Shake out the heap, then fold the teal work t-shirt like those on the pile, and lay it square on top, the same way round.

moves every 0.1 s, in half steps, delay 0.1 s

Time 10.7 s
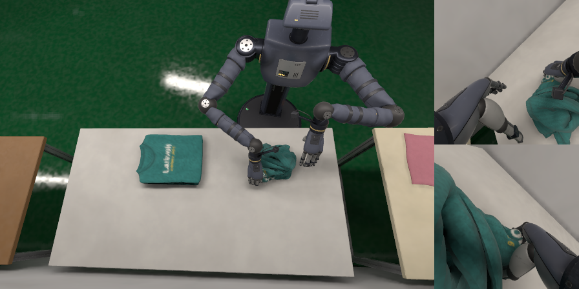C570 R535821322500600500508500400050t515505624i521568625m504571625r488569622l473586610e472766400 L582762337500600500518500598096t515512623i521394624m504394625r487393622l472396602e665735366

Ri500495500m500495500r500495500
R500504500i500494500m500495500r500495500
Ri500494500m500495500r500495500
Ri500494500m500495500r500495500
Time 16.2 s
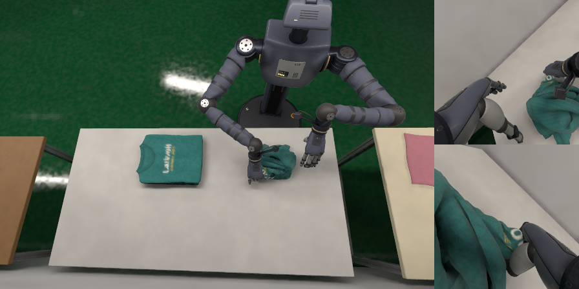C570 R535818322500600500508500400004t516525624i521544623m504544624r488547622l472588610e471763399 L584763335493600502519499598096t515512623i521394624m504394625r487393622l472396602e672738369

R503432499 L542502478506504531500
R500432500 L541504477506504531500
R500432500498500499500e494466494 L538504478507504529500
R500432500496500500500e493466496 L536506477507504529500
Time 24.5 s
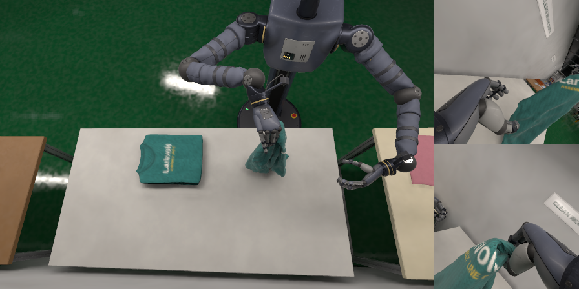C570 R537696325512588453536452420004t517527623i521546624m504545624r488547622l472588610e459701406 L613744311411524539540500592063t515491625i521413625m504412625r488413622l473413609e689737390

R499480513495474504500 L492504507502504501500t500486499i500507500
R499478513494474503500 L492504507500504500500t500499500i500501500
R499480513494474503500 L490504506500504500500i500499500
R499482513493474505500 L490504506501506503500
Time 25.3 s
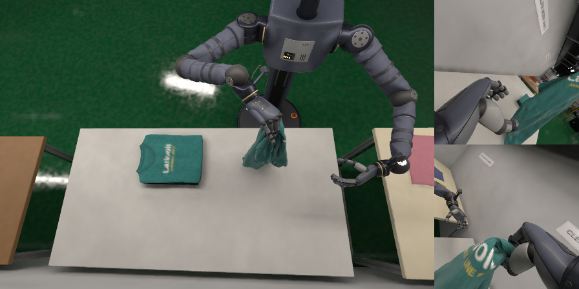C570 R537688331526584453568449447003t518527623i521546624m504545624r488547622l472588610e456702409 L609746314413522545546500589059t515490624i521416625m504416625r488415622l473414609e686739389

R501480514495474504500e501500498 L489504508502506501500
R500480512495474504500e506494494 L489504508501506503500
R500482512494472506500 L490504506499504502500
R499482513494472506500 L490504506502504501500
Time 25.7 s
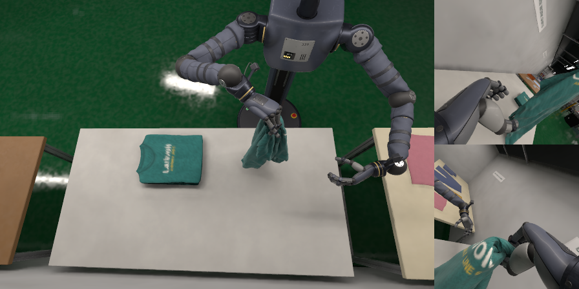C570 R537684333531583455577450461003t518527623i521546624m504544624r488547622l472588610e457702408 L607747315415521548549500587059t515490624i521416625m504416625r488415622l473414609e685741388

R499480513494474503500 L492502507502504501500
R499480513494474503500 L492504507501504503500
R500480512495474504500 L489504508499506502500
R500480512495474504500 L490506506500506500500
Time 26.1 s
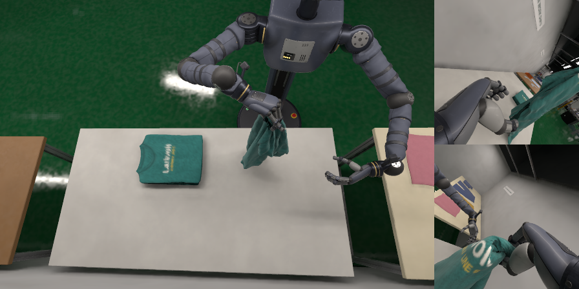C570 R537679337538582458586451483003t519527623i521546624m504544624r488547622l472588610e460702405 L604748317417519552553500585059t515490624i521416625m504416625r488415622l473414609e683742387

R500482512494474506500 L490504506502504501500
R499480513494474506500 L490504506501504503500
R499480513495474504500 L491504508501504503500
R500480512494474503500 L492504507500504500500
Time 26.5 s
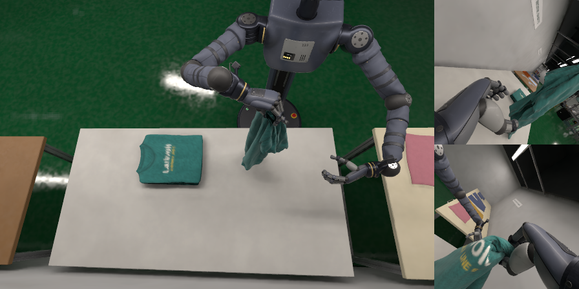C570 R537676339542582462589454500003t519527623i521546624m504544624r488547622l472588610e464701401 L602749318418518554555500583059t515490624i521416625m504416625r488415622l473414609e682743387

R500482512493476505500 L490504506500504500500
R500486509495480504500 L491504504502504501500
R499488506498486503500 L495502504502504501500
R500492504499492502500 L498500503e499494497
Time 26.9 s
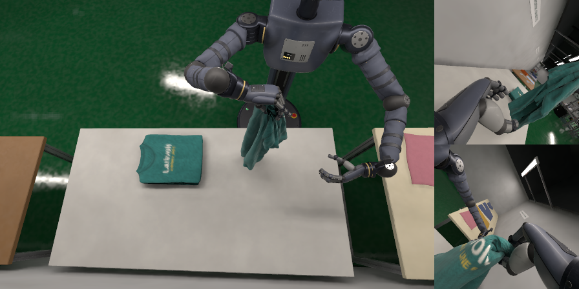C570 R537672341546582466589457516003t520527623i521547624m504544624r488547622l472588610e468698398 L600750319419517557558500582059t515490624i521416625m504416625r488415622l473414609e681743386

hold
hold
hold
R500500500
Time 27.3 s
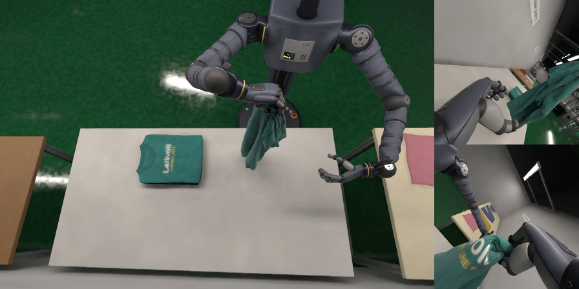C570 R537672342547582466588457519003t520528623i521547624m504544624r488547622l472588610e468698397 L600750319420517557558500581059t515490624i521416625m504416625r488415622l473414609e681743386

hold
hold
hold
hold
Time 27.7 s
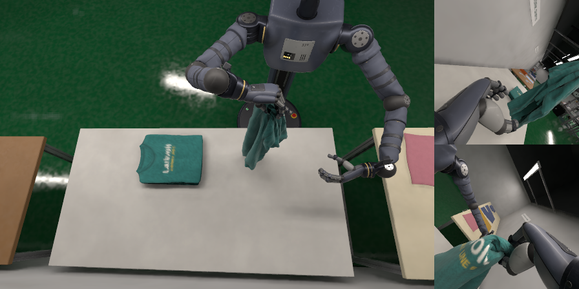C570 R537672341547582466588457518003t520528623i521547624m504544624r488547622l472588610e468698398 L600750319420517557558500581059t515490624i521416625m504416625r488415622l473414609e681743386

hold
hold
hold
hold
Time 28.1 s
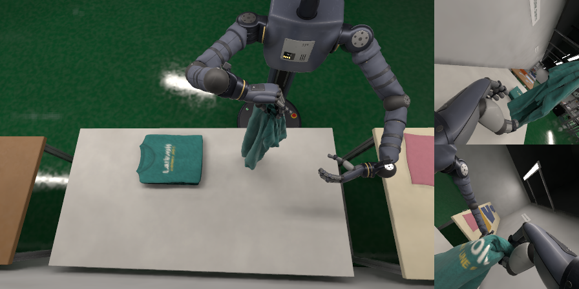C570 R537672341547582466588457518003t520528623i521547624m504544624r488547622l472588610e468698398 L600750319420517557558500581059t515490624i521416625m504416625r488415622l473414609e681743386

hold
hold
hold
hold
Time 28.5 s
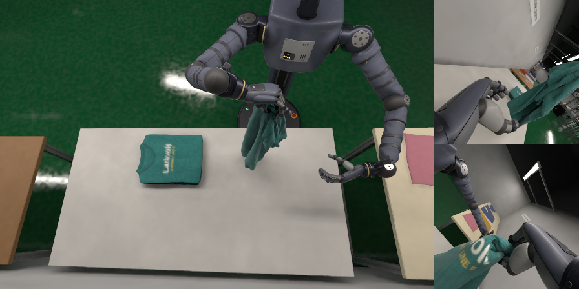C570 R537672341547582466588457518003t520528623i521547624m504544624r488547622l472588610e468698398 L600750319420517557558500581059t515490624i521416625m504416625r488415622l473414609e681743386

hold
hold
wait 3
L494486503500498500500t500495500i500505500m500505500r500505500l500504500
L485470506
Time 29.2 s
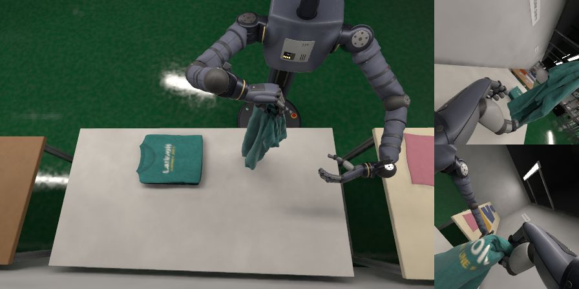C570 R537672341547582466588457518003t520528623i521547624m504544624r488547622l472588610e468698398 L599748320419517557557500582054t515488625i521418625m504418625r488418622l473416609e681742386

L477452508498496499500i500505500m500505500r500505500l500504500
L472440509498494499500t499500500i500501500m500501500r500504500l500503500
L471436511498494499500t500490499i500505500m500503500l500503500
L470436513498494499500t500498500i500502500m500502500
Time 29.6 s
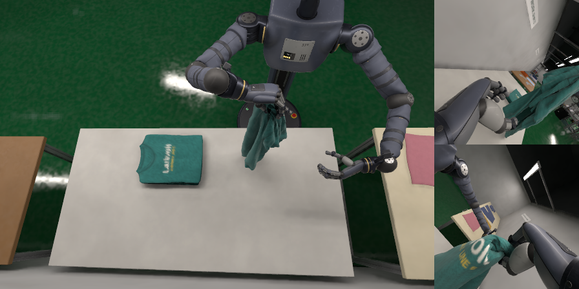C570 R537672341547582466588457518003t520528623i521547624m504544624r488547622l472588610e468698398 L594737321418518554555500584047t515484624i521422625m504421625r488422622l473420609e683739386

L468436512500494500500t501490498i500506499m500504499e511470492
L469436510500494500500t500502500i500499500m500501500
L471434511500494500500
L470436513498494499500
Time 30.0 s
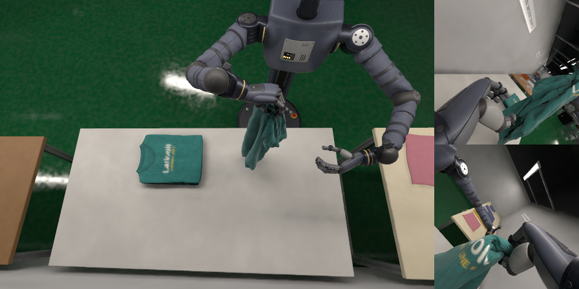C570 R537672341547582466588457518003t520528623i521547624m504544624r488547622l472588610e468698397 L586721324415519550551500586043t515482624i521423625m504424625r488422622l473421609e685733384

L470436513499494497500m500499500
L469436510501494498500
L469436510500494500500t500501500
L468436512498494499500
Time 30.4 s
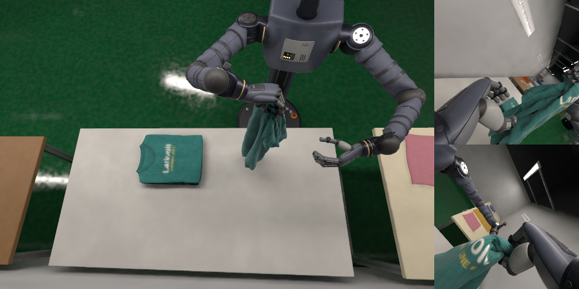C570 R537672341547582466588457518003t520528623i521547624m504544624r488547622l472588610e468698397 L579707326413520546547500588045t515483624i521423625m504423625r488422622l473421609e685726381

L470434513498494499500e498458487
L470438513498494499500
L476450510
L483464506500496500500
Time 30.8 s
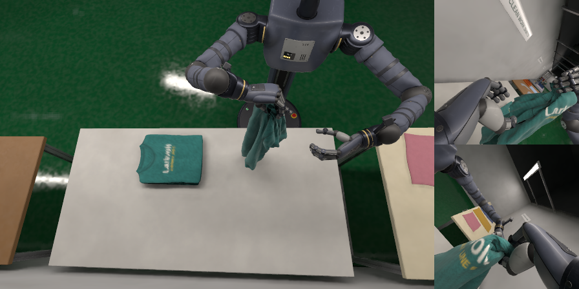C570 R537672342547582466588457518003t520528623i521547624m504544624r488547622l472588610e468698398 L573695328412521542544500590045t515483624i521423625m504423625r488422622l473421609e683718378

L492480502
hold
hold
hold
hold
